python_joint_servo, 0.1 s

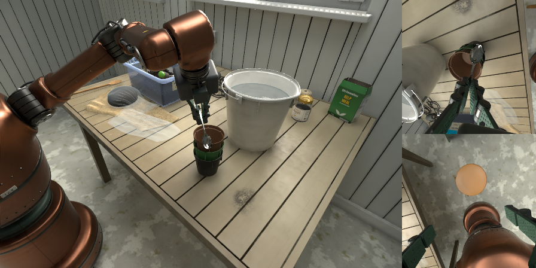R joints 159 41 -97 66 -40 107 -120, 508 48 386, 0 0 -100, 0 -100 0, 138. L joints 147 82 -115 80 104 -115 -17, 633 556 255, -20 33 -92, -58 -80 -16, 6. Torso joints 122. Camera 995 172 602, -54 57 -61, 72 69 1
right.servo_j([2.779, 0.717, -1.690, 1.158, -0.697, 1.862, -2.092])
right.gripper.move(0.138)
left.servo_j([2.559, 1.435, -2.009, 1.401, 1.817, -2.012, -0.300])
left.gripper.move(0.006)
torso.move(0.122)

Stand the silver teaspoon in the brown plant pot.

left.servo_j([2.640, 1.328, -2.227, 1.322, 1.785, -2.035, -0.543])
left.gripper.move(0.000)
